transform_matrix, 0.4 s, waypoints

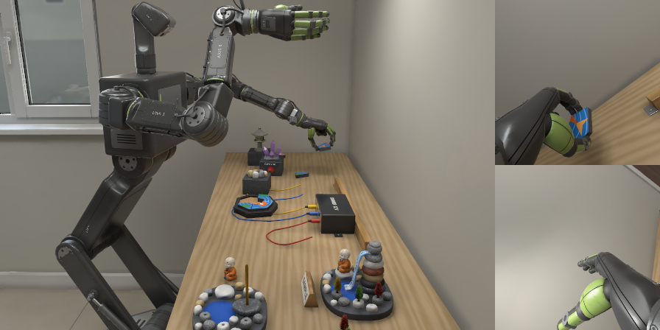R 558 -93 631, 72 67 15, 69 -69 -23, 96, tips 15 -12 123, 21 106 124, 4 106 125, -13 107 122, -28 104 102. L 531 517 137, 31 19 -93, -91 -24 -35, 46, tips 15 -15 124, 24 -75 125, 6 -77 125, -10 -42 58, -22 -41 52. Base. Camera 753 -1347 579, -27 92 -27, 96 28 -1
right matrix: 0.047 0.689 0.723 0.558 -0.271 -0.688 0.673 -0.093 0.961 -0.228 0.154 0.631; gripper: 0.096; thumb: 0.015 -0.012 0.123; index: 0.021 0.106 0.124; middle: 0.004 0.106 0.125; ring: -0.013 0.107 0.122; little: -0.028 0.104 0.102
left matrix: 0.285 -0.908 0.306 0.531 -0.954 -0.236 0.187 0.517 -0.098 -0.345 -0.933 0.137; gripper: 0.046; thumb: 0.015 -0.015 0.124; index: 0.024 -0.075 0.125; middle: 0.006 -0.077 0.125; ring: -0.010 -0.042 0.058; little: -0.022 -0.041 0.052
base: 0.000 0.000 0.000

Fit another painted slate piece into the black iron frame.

right matrix: 0.047 0.689 0.723 0.558 -0.272 -0.688 0.673 -0.093 0.961 -0.229 0.155 0.631
left matrix: -0.210 -0.925 0.316 0.524 -0.957 0.260 0.126 0.417 -0.199 -0.276 -0.940 0.139; gripper: 0.031; thumb: 0.016 -0.023 0.124; index: 0.023 -0.073 0.125; middle: 0.006 -0.073 0.124; ring: -0.010 -0.041 0.058; little: -0.021 -0.040 0.053
